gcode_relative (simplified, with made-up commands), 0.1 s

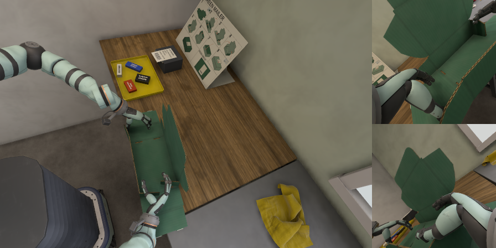R 507 -76 851, 3 100 0, 100 -3 9, 61, tips 18 4 105, 18 77 105, 6 78 105. L 524 166 815, 0 -18 -98, -96 27 -5, 75, tips 12 4 105, 18 -84 105, 3 -84 105. Base. Camera 446 -250 1557, 32 42 -85, 90 -41 14

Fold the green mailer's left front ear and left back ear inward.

T1 G91 G1 X0.0 Y0.0 Z0.0 A0.0 B0.0 C0.0 S64.5
T2 G91 G1 X-2.1 Y-9.8 Z-0.2 A2.6 B-0.8 C0.4 S76.4
